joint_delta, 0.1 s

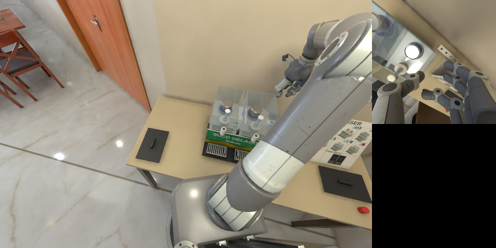R joints 55 29 17 85 -31 74 20, 504 -433 379, 5 -8 -100, 23 -97 9, 44, tips 0 -35 176, 30 31 178, 0 32 177, -30 -16 152. Torso joints 823. Base. Camera 11 146 921, 56 -8 -82, -15 -99 0

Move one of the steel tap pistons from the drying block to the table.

R518557495420486523457501t500500500i500500500m500500500r500500500 B500500500
